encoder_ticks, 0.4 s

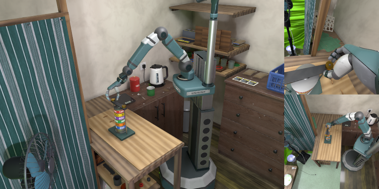R joints -9 30 107 2 28, 653 121 278, 7 29 -95, 97 -22 0, 40, tips 15 19 124, 24 74 125, 6 74 125. Torso joints 792. Base. Camera 659 1692 1116, -13 -88 -46, -98 17 -5
1948,2393,3270,2067,2361,40,15,19,124,24,74,125,6,74,125,792,0,0,2048

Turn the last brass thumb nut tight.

1949,2356,3271,2103,2364,60,15,9,124,24,84,125,6,84,125,792,0,0,2048
